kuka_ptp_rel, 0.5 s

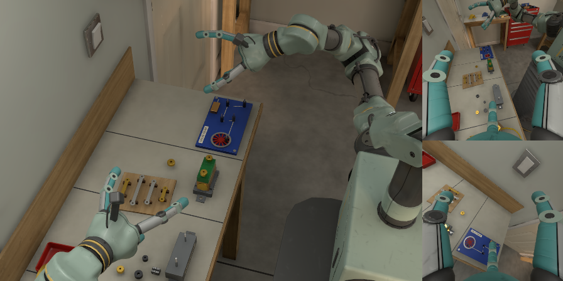R joints 60 79 -20 134 -135 94 -78, 470 -367 313, 86 12 -50, 15 -99 3, 142, tips 0 -82 147, 71 41 147, -71 41 147. L joints 70 30 -22 92 -97 112 -131, 474 91 340, -15 -93 -34, -91 0 42, 142, tips 0 82 147, 71 -41 147, -71 -41 147. Torso joints 344. Camera 202 615 1158, 18 -65 -74, -96 -27 1

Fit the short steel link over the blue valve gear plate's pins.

R: PTP_REL {A1 14.55, A2 -15.86, A3 -21.02, A4 1.62, A5 -10.90, A6 10.80, A7 0.25}
L: PTP_REL {A1 0.05, A2 -0.01, A3 0.08, A4 0.24, A5 0.01, A6 -0.05, A7 0.27}
